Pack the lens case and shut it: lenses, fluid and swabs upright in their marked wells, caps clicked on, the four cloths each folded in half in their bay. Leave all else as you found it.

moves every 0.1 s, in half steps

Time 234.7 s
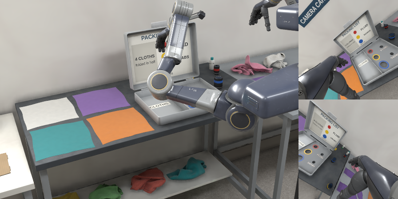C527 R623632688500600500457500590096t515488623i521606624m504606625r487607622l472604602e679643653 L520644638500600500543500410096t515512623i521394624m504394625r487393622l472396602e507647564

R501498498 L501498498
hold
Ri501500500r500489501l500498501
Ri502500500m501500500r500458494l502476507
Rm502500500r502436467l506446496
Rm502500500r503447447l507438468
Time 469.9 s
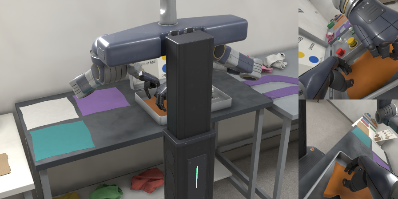C527 R515721661504600502410504457018t515530624i524563625m506563625r490540566l478539560e609672652 L498721694504600501410504458018t515469624i524436625m507436625r490460566l478461560e425672622

R499524497t500502500i500498500m500498500r499500500l501500500 L499526497t500495498i500503499m500502499r500500499
R501520498t500504499i500497500m500498500r500500499l500500499 L499520497t501491498i499505499m500504499r500500497l501499498
R499514497t501509497i499495499m500495498r500500497l500500498 L499514497t500501501i500501501m500501501r500500501l501500500
R499508497t500502500i500499500m500499500r501500500l501500500 L499510497t500499500i500501500m500501500r500500501
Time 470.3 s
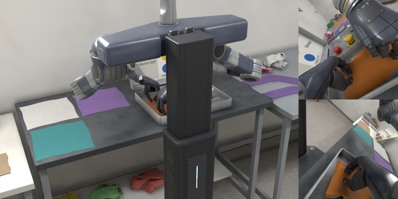C527 R515726661504600502410504457011t516535623i523560625m506561625r490540565l479539559e608672652 L498726694504600501410504458007t516462623i523440625m506440624r490460564l479461558e426673622

R500504496t500506499i500498499m500497499r500500499l500500499 Lt499506502i501498501m500498501
Rt499496501i500501500m500501501r500500502l500500501 Lm500499501l500500501
Rt499495501i500502501m500502501l500500501 Lm500499501
hold
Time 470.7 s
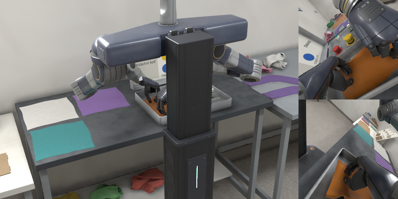C527 R515727660504600502410504457010t515536623i523560625m506560625r490540566l479539559e608673651 L498727694504600501410504457014t515467624i524439626m507438626r490460566l479461560e426674622

hold
R499500497 L499500497
R499502497
L499502497
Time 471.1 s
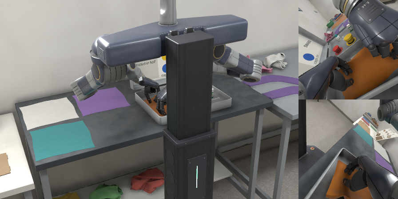C527 R515727660504600502410504457015t515532624i523561626m507562625r490540566l479539560e608673651 L498727694504600501410504458014t515467625i524439626m507438626r490460566l479461560e426674622

R501502498
R501504498
R500504500t500497500i500503500m500502500 L501500498t500503500i500497500m500498500
R502504501 L503502499t500504500
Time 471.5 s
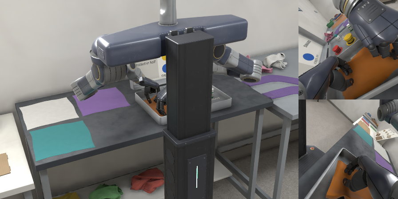C527 R515727660503600502410504457016t515531624i523561625m506562625r490540566l479539560e608673651 L498727694504600501410504458016t515468624i524437626m507437626r490460566l479461560e426674622

R506504502t500496500i501506500m500504500 L504502500t500505500m500497500
R506502502t500497500i501507500m500504500 L504502500t500507500i500497500m500496500
R506502502t501496500i501508500m500505500 L504502500t501506500i500497500
R506502500t501496500i500509500m500505500 L504502502t501508500i500495500m500495500
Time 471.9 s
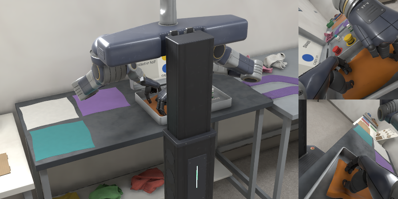C527 R516727661503600502410504457026t515527624i524567625m507567625r490540566l479539560e609672651 L499727694504600501410504458025t514474624i524434626m507434626r490460566l479461560e427674622

R506502500t500496500i500509500m500506500 L504502502t501507500
R506502500t500495500i500509500m499507500 L504504500t501509500i500495500m500495500
R506502500t500495500i500509500m499508500 L504502500t501509500i500496500m500495500
R506502502t500495501i500509501m499508501 L504502500t501511500i500493500m500492500
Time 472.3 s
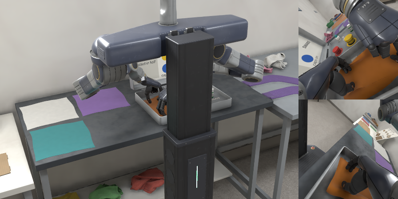C527 R517727662503600502410504457039t515522624i523576624m506575624r490540566l479539560e610672650 L500727695504600501410504458036t515480624i524429625m507429625r490460566l479461560e428673623

R506504502t500494501i500509501m500508501 L504502500t501510500i500493500m500492500
R506504500i501507501m500507501 L503502499t501511500i500493500m499490500
R504504500t500495499i501508500m500508500 L502502501t501510500i500495500m499490500
R504504500t500496499i501507500 L504502502t501511500i500493500m499489500
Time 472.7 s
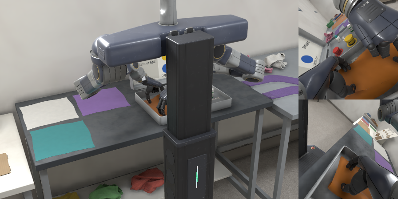C527 R518727662503600502410503457052t515516624i523583625m506582625r490540566l479539560e611672649 L501727696504600501410504458049t516486623i524424625m506422624r490460566l479461560e429673624

R506502500t500495500i501507500m500507501 L504502500t501512500i500491500m500488500
R506502500t500496500i501506500m500506501 L504502500t500511501i500491500m500490501
R506504500t500494500i501507500m500507501 L504502500t500511501i500491500m501495501
R506504500 L503502499i500497500m501501501
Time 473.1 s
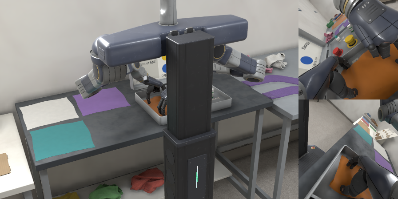C527 R520727663503600502410503457064t515510624i524590625m506588625r490540566l479539560e611671648 L503727696504600501410504458072t516499624i524413625m506410625r490460566l479461560e430673625

R506504500i500502500 L503502499t500495500i500504500
Ri500499500m500502501 Lt500483500i500509500m500506499r500500497l500500498
Rt501506500i499498500m500499500 Lt500496500i500501500m500503500r500501500l500499500
Rt501512500i499494501m500494500r500500498l500500498 Lt500498500i500501500r500500501l501500500
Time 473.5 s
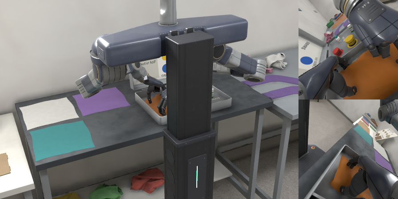C527 R520727663503600502410503457064t515511624i524590625m506589625r490540566l479539560e612671648 L503727696503600501410504457060t515492624i524418625m506415625r490460565l479461559e431673625

Rt501518499i499491501m500491500r500500497 Lt500494500i500505500m500505500r499500500l501500500
Rt501515498i499491500l501500497 L499504497t500489499i499508499m500507499r500500497l500500497
Rt500507499i500492500m500494500r500500497l501501497 Lt500492500i500505500m500504499l500500497
R502504501i500493500m500496500r500500497 Lt500495500i500503500m500503500r500500497
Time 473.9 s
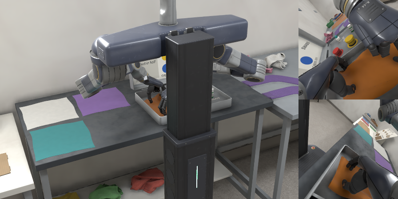C527 R520727663503600501410503457041t516526623i523584625m506580625r490540562l479540556e612671648 L503727696503600501410504457048t515485624i523424625m506421625r490460563l479461557e431673625

Rt499498501m500497500l500500498 Lt500498500i500503500m500502500r500500497l501499498
Rt499498501r500500497l500500498 Lt500499500i500502500r500499498l500499498
Rt500498501r500501498l500501498 Li500502500m500502500
Ri500497500l500501500 Lr500499500l500500501
Rt500499500r499501501 L499502497r500499502
R503500499t500499500r499500502l500499502 L501498498500500500500r500500502
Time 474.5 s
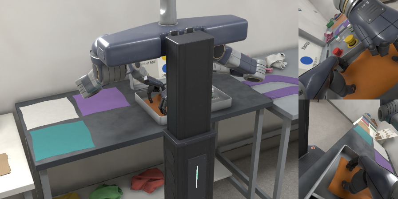C527 R520727663503600501410503457041t515524624i524581625m506577625r490541560l479541554e612671648 L503727696503600501410504457045t515485624i523427625m506423625r490459561l479460556e431673625

R503496499500500500500r500500503l500499502 L501494498499500502500m500501500r500500502l500501502
R503492499t500499500l500499502 L501490498498500504500
R501488498499502502500t500493500i500498500r500500502l500500502 L502488496498500504500t500505500i500490500m500494500r500500502l500501503
R499484497498502504500t500485501i500507500m500508501r500500502 L500490496500500504500t500507500i500488500m500491500r500500502
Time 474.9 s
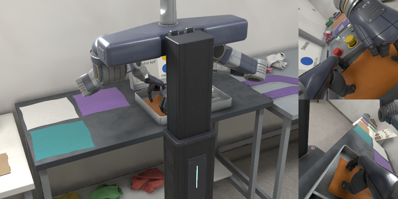C527 R520726663502600501409502458041t515522624i524578626m506577625r490541562l478539557e612671647 L503726697501600500410501457046t515485624i524425625m506423625r490459563l478461558e431671627

R499484497t500487500i500507500l500500502
R499486497t500491500r500500502 L495498496r500500502
R497486497r500500502 L493500497
R497484497l501500501 L492500494
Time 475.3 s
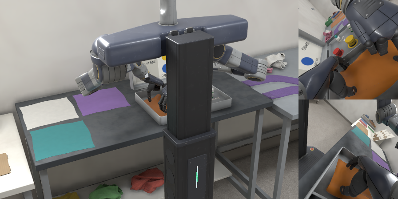C527 R520723663501600500409501458062t515509624i524585626m506585626r490541565l478539558e613670647 L503725696500600500410500457061t515491624i524415625m506415625r490459566l478461559e431671627

R498484495 L488498493
R498486495 L486498492
R498486495 L486498492
R496488494 L485500494
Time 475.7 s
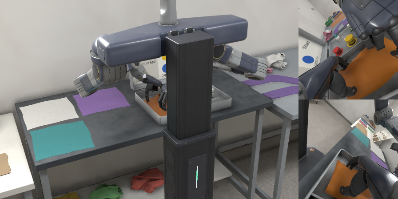C527 R520719663501600500409501458062t515508624i524585626m506585626r490541566l479539559e613669648 L500725695500600500410500457061t515492624i524415625m506415625r490459566l478461559e429672625

R495490496 L487500495
R497492497 L492498494
L495498496
hold
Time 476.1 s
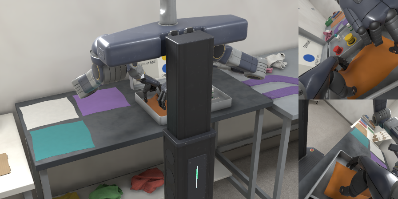C527 R519718662501600500409501458062t515508624i524585626m506585626r490541566l479539559e613669649 L498725695500600500410500457061t515492624i524415625m506415625r490459566l478461559e427672624

hold
L501498498t500499500i500501500m500501500
L503498499t500496500i500504500m500504500
L506498500t500494500i500503500m500502500r500500499
L508498501499500502500t500496500i500503500m500503500r499500500
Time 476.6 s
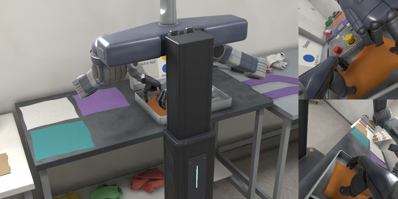C527 R519718662501600500409501458062t515508624i524585626m506585626r490541566l479539559e613669649 L499725695500600500410500457056t515489624i523418625m506418625r490459566l478461559e428672624

L506498502t500495500i500505500m500504500
L506498502t500496500
L506498500498500499500t500496500i500505500m500504500
L504500500t500496500i500505500m500504500
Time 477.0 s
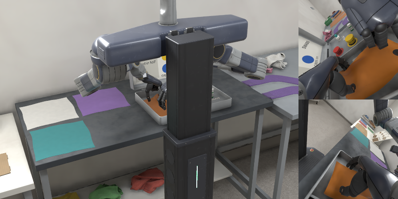C527 R519718662501600500409501458062t515508624i524585626m506585626r490541566l479539559e613669649 L501725696499600499410499457047t515484624i523423625m506421625r490460566l478461559e430671626

L503500499t500496500m500504500r501500500
L501500498i500504500m500504500
L501502498t500499500i500501500m500500501
L501504498t500494500i500503500m500502500r500500499l501500499
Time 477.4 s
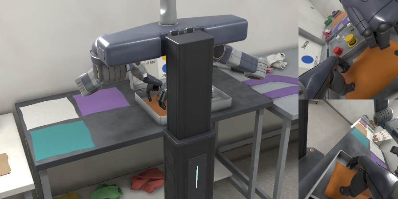C527 R519718662501600500409501458062t515508624i524585626m506585626r490541566l479539559e613669649 L501725696499600499410499457039t515480624i523427625m506426625r490459566l478461559e430671626

L501504498t500499500i500501500m500501500r499500500l501500500
L499502497t500492499i500504500m500505499r500500498l500500499
Lt500501500i500499500m500501500r500500501l500500501
hold
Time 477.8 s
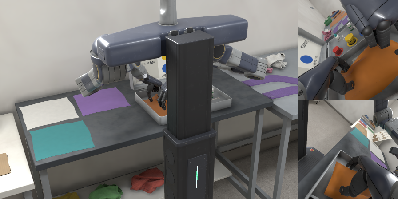C527 R519718662501600500409501458062t515508624i524585626m506585626r490541566l479539559e613669649 L501726696499600499410499457031t515475624i523430625m506428625r490460565l479461559e431671626

Lr500500501
hold
Lt500501500
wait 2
L499500497
L499502497
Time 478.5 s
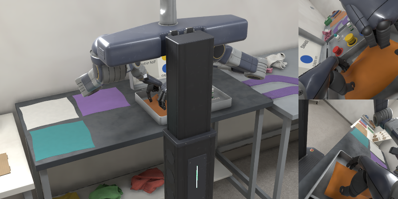C527 R519718662501600500409501458062t515508624i524585626m506585626r490541566l479539559e613669649 L501726696499600499410499457036t515478624i523428625m506427625r490460566l479461560e431671626

hold
hold
L500502496
Lt500503500i500498500m500497501
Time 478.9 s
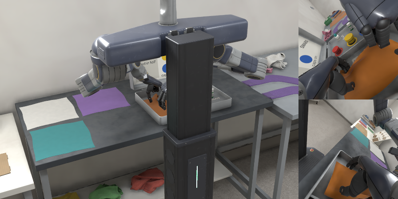C527 R519718662501600500409501458062t515508624i524585626m506585626r490541566l479539559e613669649 L501727696499600499410499457036t515478624i523428625m506428625r490460566l479461560e431672626

L497500497
L495500496t500505500i500496500m500494501
L495502496m500494500
L495500496t500504500i500496500m500494500
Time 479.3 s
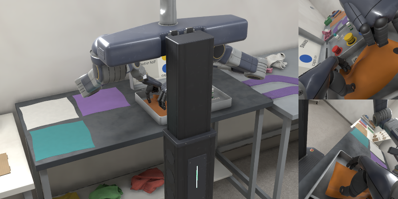C527 R519718662501600500409501458062t515508624i524585626m506585626r490541566l479539559e613669649 L500727696499600499410499457045t515483624i524424625m506422625r490460566l479461560e430672626

L493500495t500503500i500496500m500494500
L493502495t500504500i500496500m500494500
L493504495t500504500i500496500m500496500
L493504495t500504500i500496500m500496500
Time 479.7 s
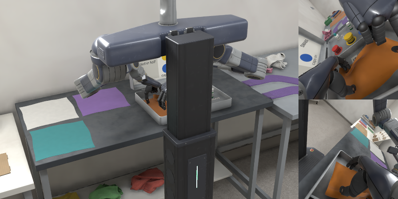C527 R519718662501600500409501458062t515508624i524585626m506585626r490541566l479539559e613669649 L499727695500600499410499457054t515487624i524419625m506417625r490460566l479461560e430672625

L493504495499500502500t500504500i500496500m500495500
L493504495i500496500
Lm500497501
Li500498500
Lm499499501
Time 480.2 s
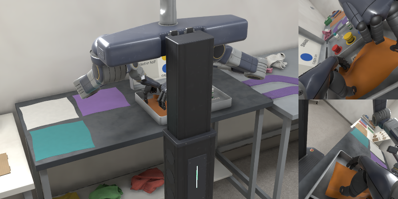C527 R519718662501600500409501458062t515508624i524585626m506585626r490541566l479539559e613669649 L498727695499600499410499457061t515491624i524415625m506414625r490460566l479461560e429673624

Lm499500501
Lt500499500i500502500m500502501
L501504498t501493500i500504500m500503500r500500499l500500499
L501504498t501486499i500507500m500506499r500500497l501500497
L501504498t501481498i499509500m500509499
L503504499t501484497i499509499m500509499r500500497
